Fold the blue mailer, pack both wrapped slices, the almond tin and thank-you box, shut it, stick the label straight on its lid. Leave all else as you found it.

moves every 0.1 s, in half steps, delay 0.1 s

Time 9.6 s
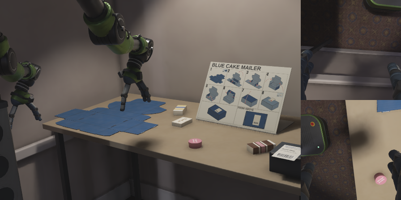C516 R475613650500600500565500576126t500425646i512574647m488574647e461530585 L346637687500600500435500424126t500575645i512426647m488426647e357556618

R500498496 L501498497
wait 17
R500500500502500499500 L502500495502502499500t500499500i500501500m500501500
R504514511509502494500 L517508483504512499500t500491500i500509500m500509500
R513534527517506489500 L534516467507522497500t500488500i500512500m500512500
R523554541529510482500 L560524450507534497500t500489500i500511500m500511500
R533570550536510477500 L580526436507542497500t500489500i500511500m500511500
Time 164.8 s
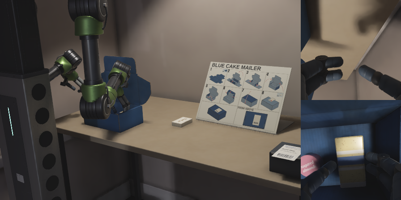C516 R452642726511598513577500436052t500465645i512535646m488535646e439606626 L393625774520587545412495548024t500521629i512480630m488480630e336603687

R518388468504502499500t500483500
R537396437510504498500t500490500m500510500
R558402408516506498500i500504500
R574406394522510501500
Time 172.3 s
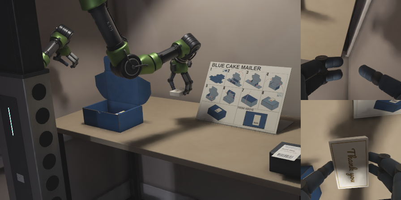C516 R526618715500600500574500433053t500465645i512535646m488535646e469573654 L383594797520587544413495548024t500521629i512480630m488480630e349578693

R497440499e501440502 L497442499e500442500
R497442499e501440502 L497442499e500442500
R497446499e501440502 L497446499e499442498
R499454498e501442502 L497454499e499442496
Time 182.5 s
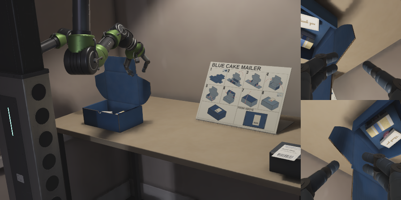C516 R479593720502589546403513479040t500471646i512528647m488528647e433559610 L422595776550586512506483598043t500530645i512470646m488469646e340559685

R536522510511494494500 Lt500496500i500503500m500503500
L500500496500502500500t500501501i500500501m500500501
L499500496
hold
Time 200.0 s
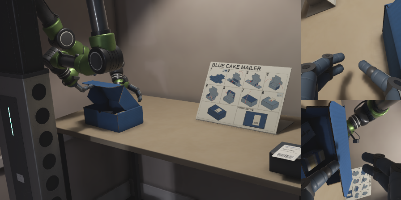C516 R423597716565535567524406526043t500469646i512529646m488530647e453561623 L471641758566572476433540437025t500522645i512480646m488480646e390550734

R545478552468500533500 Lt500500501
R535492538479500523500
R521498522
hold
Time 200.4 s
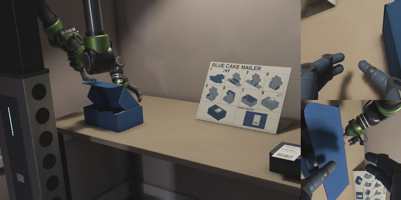C516 R429592723554562557542421545050t500466645i512533646m488533646e446562625 L471641758566572476433540437024t500522646i512480646m488480646e390550734

hold
Lt500499500
hold
hold
R500516500496500506500 L499500498500502500500
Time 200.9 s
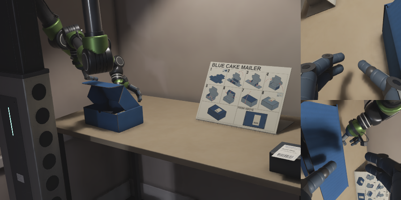C516 R431592724553564556544423547050t500466645i512533646m488533646e445562625 L471641758566571476434540437024t500521646i512480646m488480646e389550734

R502534499489500510500 L500502496
R499556498484500514500 L502502495501504502500
R496570495483500517500 L502504495
R496574495483500517500
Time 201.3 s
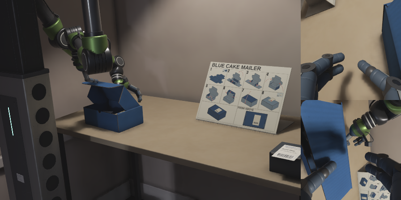C516 R431596725550569553547427550050t500466645i512533646m488533646e444562626 L471641758565572475433540437023t500521646i512480646m488480646e390550734

R499574496483500517500
R503568503483500517500
R509564507483500517500
R514558514485500516500
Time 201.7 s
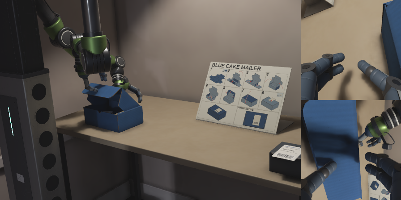C516 R430608724543578546553437557049t500466645i512533646m488533646e443562627 L471642758565572475432540438023t500521646i512480646m488480646e391549735

R518552519484500514500
R521548522481500518500
R521540522479500518500
R517528517485500516500
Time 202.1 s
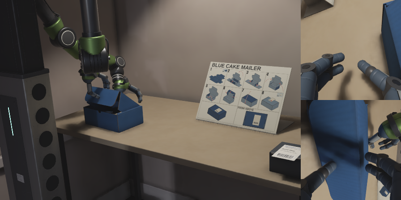C516 R433617726536585538559448562050t500465645i512533646m488533646e441562632 L471642758565572475432540438023t500521646i512480646m488480646e391549735

hold
Lt500501499
R503502501t500501501
Rt500502501 Lt500502500
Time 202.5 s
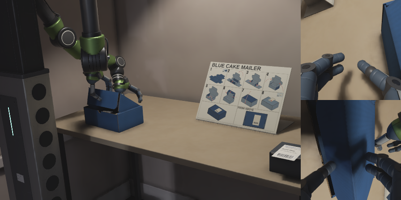C516 R434621728529590532562457566051t500465645i512533646m488533646e440562637 L471642758565572475432540438023t500520646i512480646m488480646e391549735

L497498497
L497498497498500501500
Rt500503500
Lt500502500
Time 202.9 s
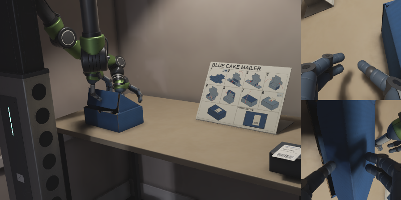C516 R435621729529590531562457566051t500465646i512533646m488533646e440562637 L472642758565572475432540438023t500521645i512480646m488480646e391549735

hold
R499502498
R497510497503500497500t500503499
R495522493504500494500
R492530490509500490500t500503499
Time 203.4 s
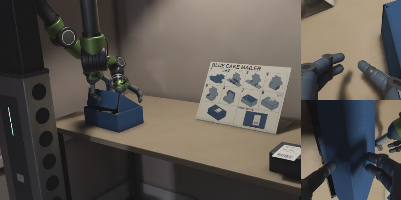C516 R434621728529590532562457565050t500466646i512533646m488533646e440562637 L472642758565572474432539438023t500521645i512480646m488480646e392549735

R489534487514500486500t500502500
R488536485519500482500 Lt500502501
R486536484520500480500
R489528487514500486500t500501500
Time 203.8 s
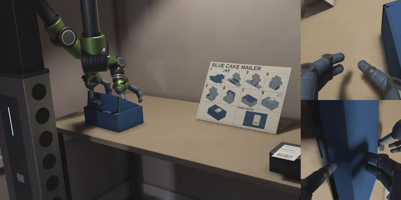C516 R433626727534587536560450563049t500467645i512533646m488533646e441562633 L472642758565572474432539438024t500521645i512480646m488480646e392549735

R492520490503500497500
R495512493486500514500 Lt500501500
R496510495472500528500t500500501
R496516495464500535500i500498500m500498500
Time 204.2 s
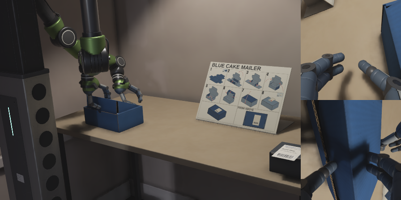C516 R432629725537584539558446561051t500466645i512535646m488535647e441562631 L471642758565572474432539438025t500522646i512480646m488480646e392549735

R496524495464498535500t500502500i500499500m500499500
R496530495470498528500t500506499i500496500m500496500
R497530497480500520500t500499499i500499500m500499500 Lt500500499
R497526497487500511500t500498500
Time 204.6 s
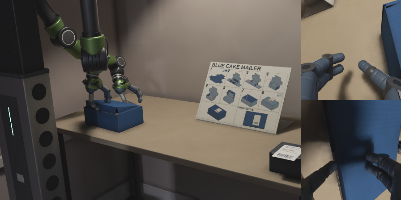C516 R431633725522595523565468569048t500468646i512533646m488534646e440562639 L471642758565572474432539438025t500522646i512480646m488480646e392549735

R497522497494500507500
hold
Ri500499501m500499501
hold
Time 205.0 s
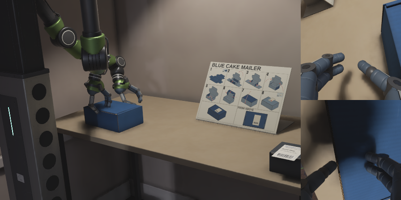C516 R431637724517597518566476571050t500466646i512533646m488534646e440562642 L471642758564572474432539438024t500521645i512480646m488480646e391549735

hold
R496484495i500499500 L503488503t500501501
R492464490 L508476510
R490442491 L514454514
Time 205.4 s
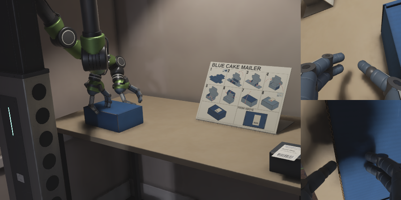C516 R430637724516597518566476571050t500466646i512533647m488533647e440562642 L471642758564572474432539438024t500521645i512480646m488480646e391549735

R492432490 L514440514
R495446493 L509450507t500499500
Ri500501500 L503468503
hold
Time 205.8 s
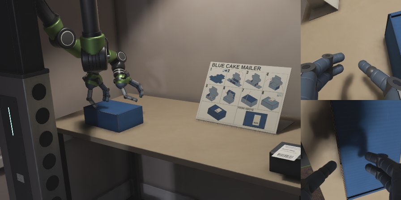C516 R429628723516597518567476571049t500466646i512533647m488533647e440562640 L473634760564572474432539438024t500522646i512480646m488480646e390550734

hold
hold
hold
L499498498
B500494500
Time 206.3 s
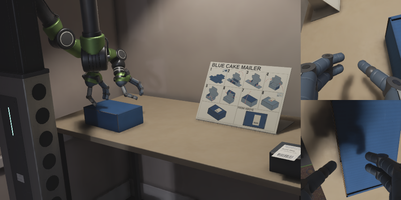C516 R429626723516597518567476571049t500466646i512533647m488533647e440562640 L473633760564572474432539438024t500521646i512480646m488480646e390550734

B500483500
B500471500
B499460500
B499450500
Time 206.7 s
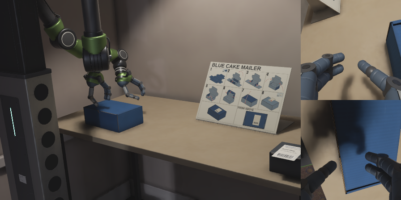C516 R433626720517597517566476571049t500466646i512533647m488533647e445562636 L477633757565572474432539438024t500521646i512480646m488480646e394550730

B499442500
B500438500
B499436500
B499436500
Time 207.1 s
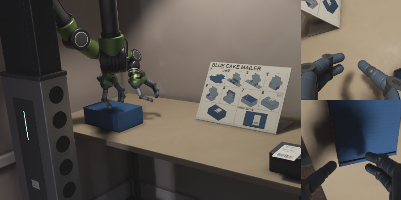C516 R452626704516597518567476571049t500466646i512533647m488533647e463562621 L496633741564572474432539438024t500521646i512480646m488480646e412550715

B499438500
B500442500
B500448500
B500457500
